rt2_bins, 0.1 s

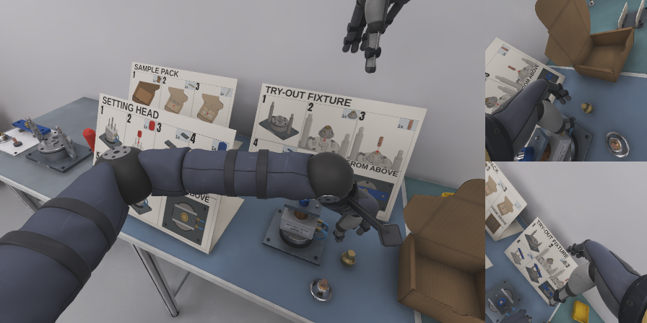R 586 -172 411, 0 0 -100, 100 0 0, 96, tips 15 -12 123, 21 106 124, 4 106 125, -13 107 122, -28 104 102. L 434 -200 100, 0 -1 -100, -52 85 -1, 34, tips 15 -22 124, 24 -71 125, 6 -71 125, -10 -41 63, -22 -40 56. Base. Camera 135 5 531, 77 5 -64, 6 -100 0

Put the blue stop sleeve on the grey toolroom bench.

0 128 128 128 128 128 128 0 128 128 128 128 128 128 128 128 128 128 128 128 128 128 128 132 136 136 128 128 140 164 128 128 128 128 128 128 128 128 128 128 128 129 128 128 129 128 128 128
